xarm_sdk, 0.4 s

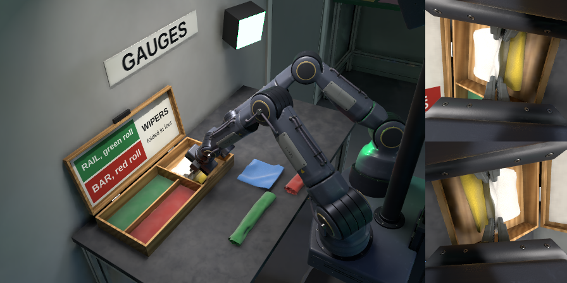R 653 1 58, 53 11 -84, 85 -4 53, 6. L 654 94 57, 53 -12 -84, -85 -3 -53, 4. Base. Camera -96 942 1068, 48 -63 -62, -82 -56 -7
right.set_servo_cartesian([653.4, 1.4, 58.2, 148.0, -6.8, 91.4])
right.set_gripper_position(50)
left.set_servo_cartesian([654.3, 93.6, 57.0, -147.8, -6.6, -92.3])
left.set_gripper_position(30)
base.move(0.0, 0.0, 0.0)

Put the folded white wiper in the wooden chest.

right.set_servo_cartesian([640.8, 1.0, 44.5, 148.8, -6.7, 91.3])
right.set_gripper_position(56)
left.set_servo_cartesian([641.9, 93.3, 43.6, -148.7, -6.8, -92.2])
left.set_gripper_position(11)
base.move(0.0, 0.2, 0.0)
